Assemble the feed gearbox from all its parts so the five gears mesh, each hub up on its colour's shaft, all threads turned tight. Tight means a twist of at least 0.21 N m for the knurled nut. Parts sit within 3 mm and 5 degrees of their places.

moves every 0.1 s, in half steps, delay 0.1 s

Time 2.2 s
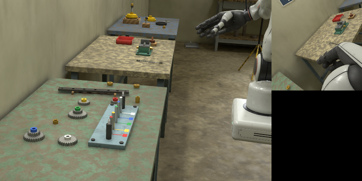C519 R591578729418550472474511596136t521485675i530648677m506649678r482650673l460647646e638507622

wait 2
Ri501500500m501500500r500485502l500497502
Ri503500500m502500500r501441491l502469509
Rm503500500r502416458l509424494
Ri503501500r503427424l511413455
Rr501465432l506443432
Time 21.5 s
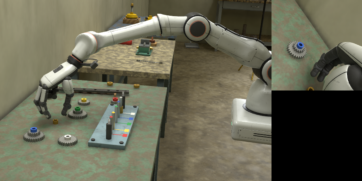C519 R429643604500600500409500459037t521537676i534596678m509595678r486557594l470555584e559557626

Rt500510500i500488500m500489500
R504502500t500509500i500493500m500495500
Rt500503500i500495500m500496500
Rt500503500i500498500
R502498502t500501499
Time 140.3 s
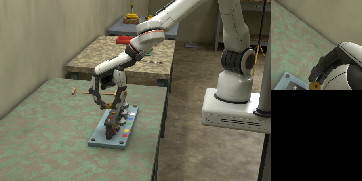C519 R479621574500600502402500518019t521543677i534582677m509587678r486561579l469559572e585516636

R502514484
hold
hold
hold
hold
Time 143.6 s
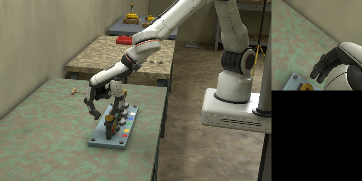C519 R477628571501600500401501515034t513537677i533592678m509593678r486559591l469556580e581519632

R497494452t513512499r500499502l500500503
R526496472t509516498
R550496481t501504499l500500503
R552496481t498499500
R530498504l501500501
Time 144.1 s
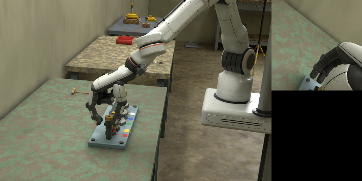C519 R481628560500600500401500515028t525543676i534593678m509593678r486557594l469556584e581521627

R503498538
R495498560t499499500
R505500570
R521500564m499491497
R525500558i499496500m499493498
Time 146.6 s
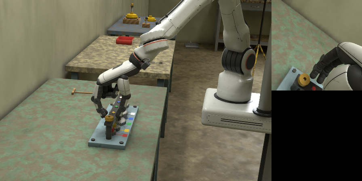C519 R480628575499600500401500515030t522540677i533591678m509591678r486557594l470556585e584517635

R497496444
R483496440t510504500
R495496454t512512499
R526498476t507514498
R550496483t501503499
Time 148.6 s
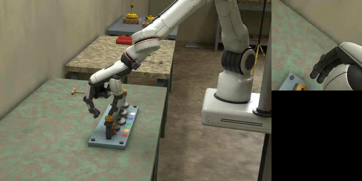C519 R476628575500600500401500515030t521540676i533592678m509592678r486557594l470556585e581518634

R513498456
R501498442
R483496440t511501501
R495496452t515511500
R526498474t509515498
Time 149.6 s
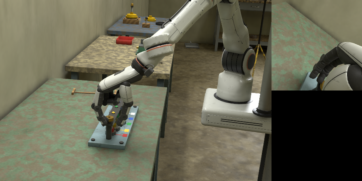C519 R484628559499600500401499515030t523541677i533593678m509593678r486557594l470556585e583520628

R505502570
R519500564m499491497
R525500558m499494498
R487500536i499490498m500499500
R434498505i499490499m500501501
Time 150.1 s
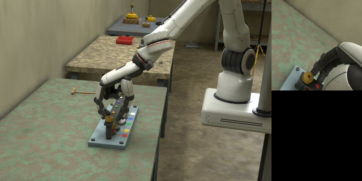C519 R486628574499600499401499515033t521541676i534599679m509591677r486557594l470556585e587515637

R438502475i500498500
R481500454i500501500
R497494444i500502500m500501500
R485494440t510504501
R495496452t514511500
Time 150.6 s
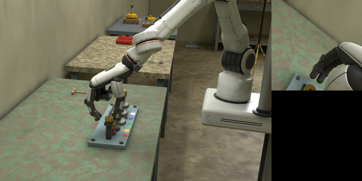C519 R477628568501600500401501515040t511531677i534592678m509592678r486557594l470556585e580520631

R524498474t509515498
R550496481t502504499
R552496481t498500500
R530498504t497498500
R501498538t497498500
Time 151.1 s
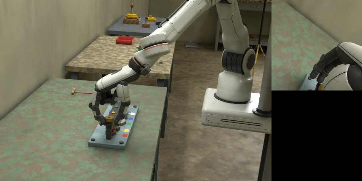C519 R483628558499600500401499515029t524542676i534592678m509593678r486557594l470556585e582521627

R495498560
R505502570m499494498
R519500564m499491497
R525500558
R487502536i498491498m500499500
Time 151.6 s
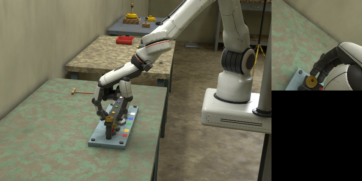C519 R484628571499600499401499514034t521541676i535600679m509592677r486557594l470556585e586516635

R434498505i499490498m500501501
R438500475i500498500m500502501
R481500454i500501500
R497496442
R485494440t511504500i500501500
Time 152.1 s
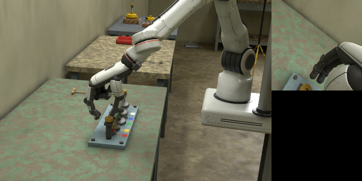C519 R477628571501600500401501515033t512537676i533591678m509592678r486557594l470556585e581519632

R495496452t514512500
R524498474t509515498
R550496483t501504500
R552494483t498499500
R530498504t496497500
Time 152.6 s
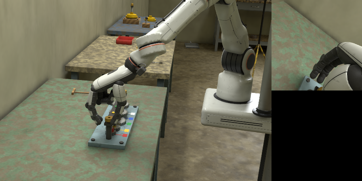C519 R480628560500600500401500515028t525543676i533592678m509593678r486557594l470556585e581521627

R503500538
R495500560t499499500
R505502570m499495498
R519500564m499491497
R525498558m499494498
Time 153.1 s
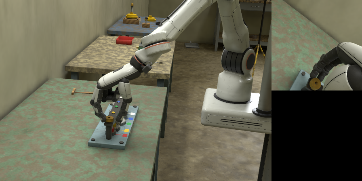C519 R483628568499600499401499514035t521540676i534596679m509596679r486557594l470556585e585517633

R487500538i498490498m500499500
R434498505i499491499m500501501
R436502473502492498500i500498500
R485500454502482500500i500501500
R517494456500474504500
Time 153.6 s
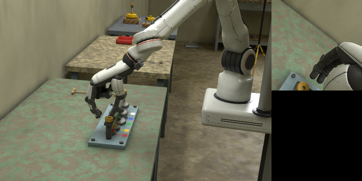C519 R476628573501600500401501512031t519539676i533591678m509592678r486557594l470556585e581518634

R522496470498466504500t511501501
R518494488498462504500t512505500
R512496506498462502500t508507499
R506498510498462502500
R502498506498464502500
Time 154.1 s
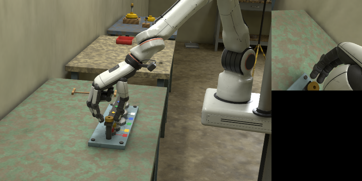C519 R480628567499600501402499481031t524540677i533592678m509592678r486557594l470556585e584516637

R500496504498476502500t500502500
R500496504498490500500t498502500
Rt497502500
R500496502498500500500t497502500
Rt496502500
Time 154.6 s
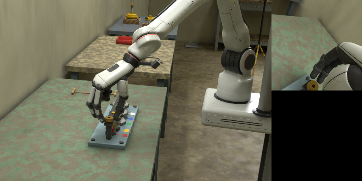C519 R480628568498600500407498463030t525541677i533592678m509592678r486557594l470556585e584516639

Rm500498500
R504498502t497501499i500494500m500493500
R506500502i500490500m500489500
R506500502i500490501m500495500
R508500502i500501500
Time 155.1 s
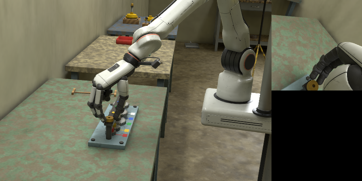C519 R481628568498600499407498463024t521541677i533588678m509586678r486557594l470556585e584515640

R510502502500512500500t501510498i499498498m500497498r500500498l500500499
R508502502500528498500t502520495i498492496m500491496r500500496l500500496
R506502500500536498500t503528491i498486495m499485493r500500496l501500496
R506500500500536500500t503525492r500500496l501501496
R506500500502538500500i498486496m499483493r500500496l501501496
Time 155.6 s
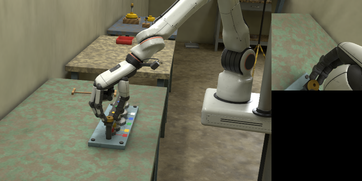C519 R481628568498600499402498479020t520546675i534587678m509587679r486557590l470556581e585516638

R506500500502538500500r500500496
R506500500502534500500t507524492r500501496l500501497
R506500500500528498500t509524492i497488496m499482492r500501496l500501497
R506502500500528498500
R506502500502528498500t510524492r499501496l500501497
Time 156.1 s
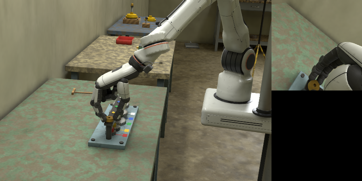C519 R481628567498600500401498510018t517546675i534585678m509588679r486558585l470558576e584518633

R506500500502526498500
R506502500500526498500
R508502500500522500500t511524492r500502498l500501498
R508502500500514500500
R506502502500510498500
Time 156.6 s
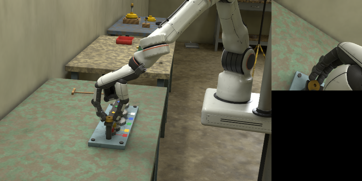C519 R481628567497600500405497532019t517547675i534585678m509588679r486559581l469559573e582520628

R506502502500510498500t512524492m499480491r499502499
R506502500500512498500
R508502500500512498500
R508502500500510498500
R508502500500510500500
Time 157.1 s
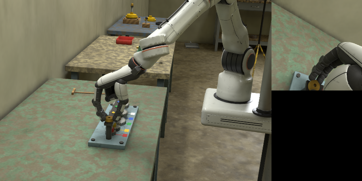C519 R481628567498600500408498539019t518546675i534585678m510589679r485561579l469560572e581522627

R508502500500512500500t513525492m498480491
R502498502500498500500
hold
hold
hold
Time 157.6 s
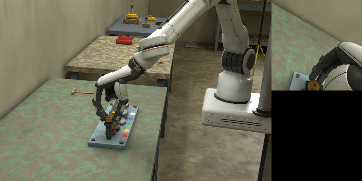C519 R481628567497600501408497540019t519546676i534585678m509588679r485561579l469560572e581522627

R504498500
R504498500500506500500
R506502498500514498500
R508504496500524498500t513526491
R508504496500528498500
R510504500500528498500t503522492m499479491
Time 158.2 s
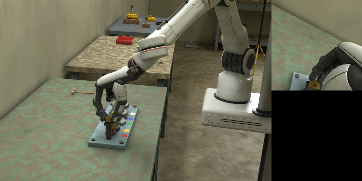C519 R481628567498600501413498550017t528548675i534584677m509589679r485561579l469560572e580523625

R510504500500528498500t499520493m499478490
R512504500500528498500t493515495
R512504502500518498500
Rt493515495m499479491
Rt493515495m499478490
